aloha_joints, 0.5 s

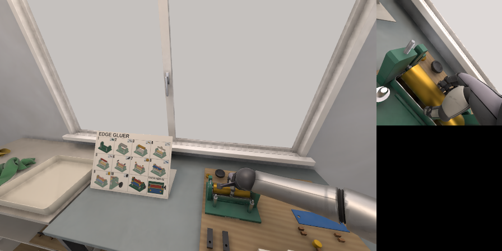R joints 121 41 49 105 -109 -48 73, 562 -119 850, 0 1 -100, 100 0 0, 41, tips 13 11 105, 18 64 106, 3 64 106, -10 64 103. Torso joints 660. Base. Head 9 26. Camera 143 12 1365, 89 14 -44, 15 -99 0
[2.114, 0.722, 0.856, 1.828, -1.911, -0.840, 1.269, 0.51, 0.013, 0.011, 0.105, 0.018, 0.064, 0.106, 0.003, 0.064, 0.106, -0.010, 0.064, 0.103, 0.660, 0.000, 0.000, 0.000, 0.155, 0.449]

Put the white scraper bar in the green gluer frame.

[2.117, 0.723, 0.856, 1.828, -1.905, -0.841, 1.263, 0.70, 0.013, 0.005, 0.105, 0.018, 0.073, 0.105, 0.003, 0.072, 0.105, -0.010, 0.074, 0.103, 0.660, 0.000, 0.000, 0.000, 0.155, 0.449]
